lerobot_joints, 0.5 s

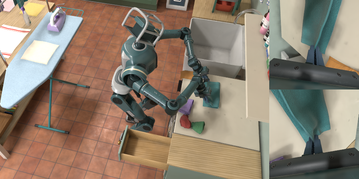R joints 83 30 -88 97 -128 84 -13, 568 -124 891, 51 -12 -85, 85 -10 52, 4. L joints 81 32 -92 106 39 -75 -10, 559 86 887, 68 -3 -74, -74 2 -68, 3. Torso joints 334. Base. Camera 304 -1331 2458, -14 60 -79, 97 23 0
{"right_j1.pos": 82.9, "right_j2.pos": 30.0, "right_j3.pos": -88.1, "right_j4.pos": 97.1, "right_j5.pos": -127.6, "right_j6.pos": 84.5, "right_j7.pos": -13.4, "right_grip.pos": 3, "left_j1.pos": 81.1, "left_j2.pos": 31.6, "left_j3.pos": -91.9, "left_j4.pos": 106.0, "left_j5.pos": 39.1, "left_j6.pos": -75.3, "left_j7.pos": -9.8, "left_grip.pos": 2, "t1.pos": 333.5, "forward.pos": 0.0, "left.pos": 0.0, "turn_left.pos": 0.0}

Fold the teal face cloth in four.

{"right_j1.pos": 83.5, "right_j2.pos": 26.2, "right_j3.pos": -90.7, "right_j4.pos": 96.2, "right_j5.pos": -129.7, "right_j6.pos": 90.8, "right_j7.pos": -9.8, "right_grip.pos": 6, "left_j1.pos": 79.9, "left_j2.pos": 32.1, "left_j3.pos": -92.9, "left_j4.pos": 108.4, "left_j5.pos": 35.2, "left_j6.pos": -76.0, "left_j7.pos": -7.2, "left_grip.pos": 0, "t1.pos": 333.5, "forward.pos": 0.0, "left.pos": 0.0, "turn_left.pos": 0.0}
